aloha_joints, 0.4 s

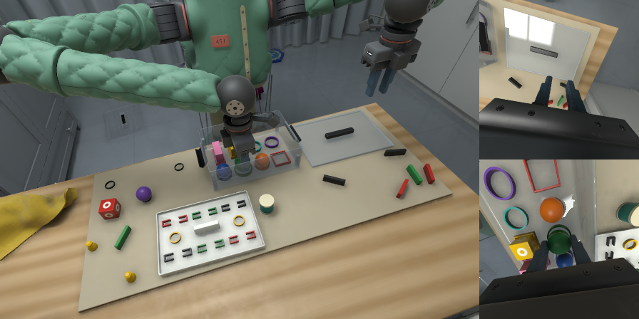R joints 110 37 -109 119 -80 77 -17, 649 -69 54, 0 0 -100, 100 9 0, 42. L joints 124 62 -110 123 108 -90 63, 613 301 182, 0 -1 -100, -8 100 -1, 28. Torso joints 443. Camera 1120 -127 587, -66 7 -74, 19 98 -8
[2.168, 1.090, -1.923, 2.153, 1.887, -1.571, 1.097, 0.25, 1.916, 0.645, -1.900, 2.069, -1.389, 1.337, -0.298, 0.38, 0.443]

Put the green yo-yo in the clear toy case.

[2.168, 1.090, -1.923, 2.153, 1.887, -1.571, 1.097, 0.25, 1.907, 0.643, -1.904, 2.069, -1.399, 1.332, -0.294, 0.33, 0.443]
